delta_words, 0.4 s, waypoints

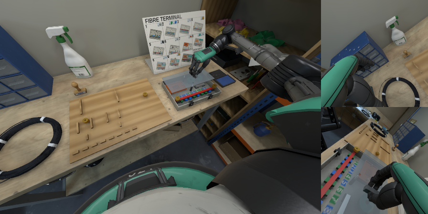R 199 379 494, -18 98 -9, -91 -20 -36, 8, tips 15 35 124, 24 57 126, 7 58 126, -10 43 56, -22 42 51. L -462 62 133, 1 100 0, 45 0 -89, 96, tips 15 12 123, 21 -106 124, 4 -106 125, -13 -107 122, -28 -104 102. Base. Head -18 52. Camera 1363, 1 82 57, 100 -2 0

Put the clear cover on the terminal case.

R right 2 down 6 cw 1 tipleft 1 close 8t502510497i498493498m500495498r500500500l500500500 L right 0
